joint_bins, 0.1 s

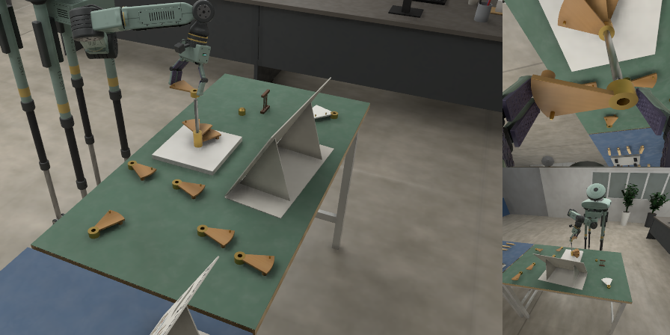R joints 53 120 -85 92 -75 109 135, 718 -107 224, -5 -37 -93, 99 -13 0, 104. Torso joints 613. Base. Camera 1643 -1233 947, -42 70 -58, 85 52 1

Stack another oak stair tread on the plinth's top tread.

128 126 126 131 127 126 130 198 128 128 128 128
